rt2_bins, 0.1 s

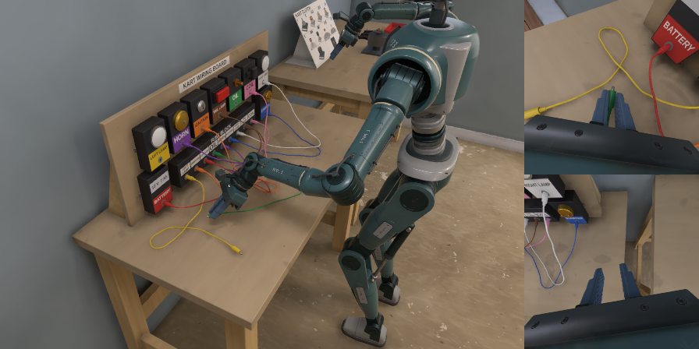R 441 -362 280, 49 13 -86, 26 -96 1, 28. L 479 512 51, 47 47 -75, 69 -72 -2, 12. Base. Camera -104 1259 882, 39 -71 -59, -88 -48 -1

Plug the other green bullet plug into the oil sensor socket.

0 128 128 128 128 128 128 191 129 124 146 128 128 125 255 128 128 128
